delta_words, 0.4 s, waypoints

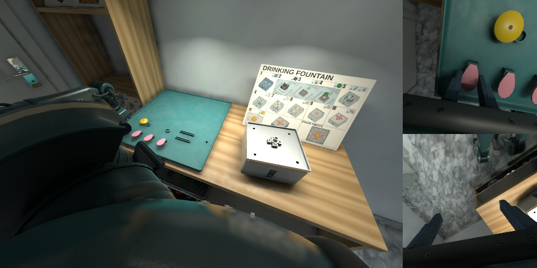R 396 164 -90, 0 100 0, -73 0 69, 110. L -376 454 476, 0 100 0, 93 0 -38, 29. Base. Head 43 46. Camera 484, 0 71 70, 100 0 0

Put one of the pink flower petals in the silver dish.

R right 0 L up 19 tipaway 0 close 29 B500500500
